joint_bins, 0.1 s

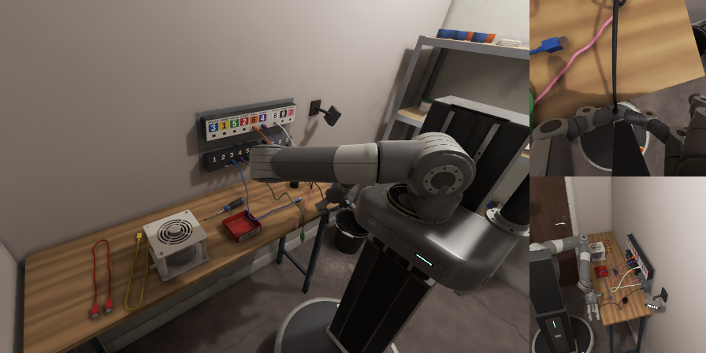R joints 50 101 -58 134 -16 -89 -150, -127 -343 829, -9 -26 -96, -95 32 0, 17, tips 0 -21 158, 30 117 163, 0 19 160, -30 119 162. Torso joints 918. Base. Camera 655 163 1562, -52 -66 -55, -81 58 7

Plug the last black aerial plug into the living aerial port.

128 128 128 128 128 128 128 39 128 128 128 128 128 128 128 127 128 128 128 128 128 128 128 128
